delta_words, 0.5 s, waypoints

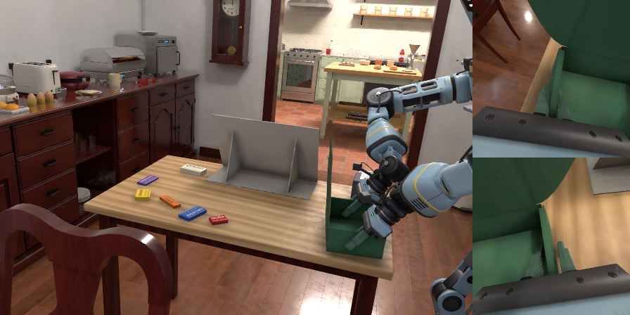R 400 586 1257, -60 79 13, 18 -2 98, 26. L 357 586 1036, -60 79 11, 20 2 98, 9. Base. Camera 619, 2 32 95, 100 -5 0

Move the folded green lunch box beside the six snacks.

R right 1 down 3 tipaway 0 close 26 L down 3 near 2 tipnear 1 close 9 B500500500
